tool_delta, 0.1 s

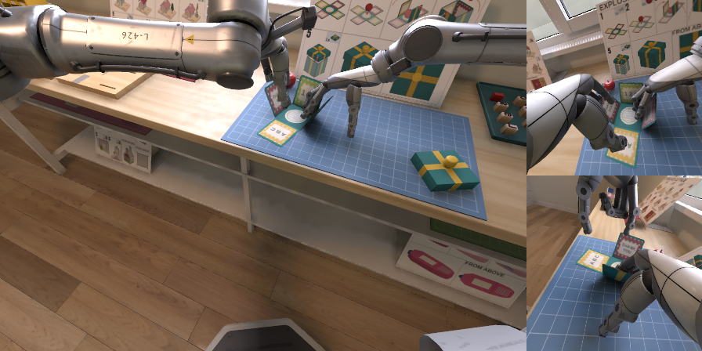R 154 369 466, -22 94 -27, -77 0 63, 104, tips 9 -10 133, 25 111 135, 6 113 135, -11 113 132. L 51 291 479, 30 95 -1, -5 1 -100, 46, tips 12 -8 133, 16 -94 134, 7 -47 80, -11 -43 71. Base. Head -5 51. Camera 397, 0 77 63, 100 0 0

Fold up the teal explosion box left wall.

R500500500t500500501i500501500m500500500r500500500 L492512503506500481501t500501500i500500500m500500500r500500500 B500500500
